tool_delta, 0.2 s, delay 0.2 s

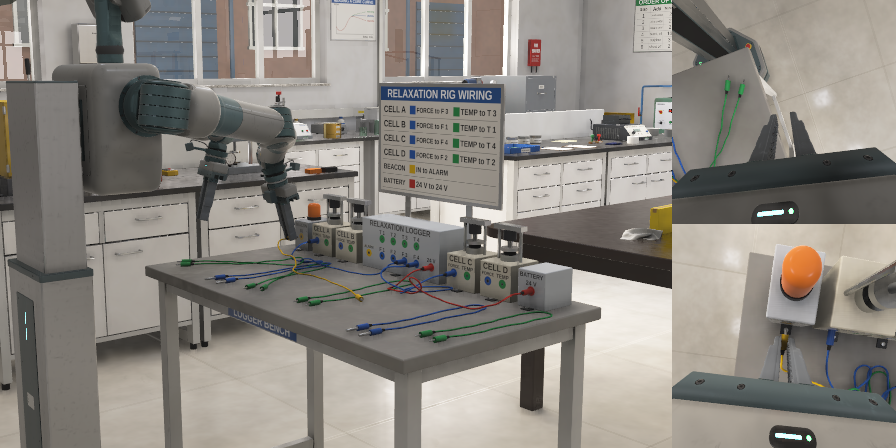R -143 492 2704, 21 97 16, 61 0 -79, 12. L -404 424 2672, -23 97 -11, -46 0 89, 23. Base. Camera 542, 0 17 99, 100 1 0

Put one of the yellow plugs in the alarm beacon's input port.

R500503500500500500489 L500500500500500500500 B500500500
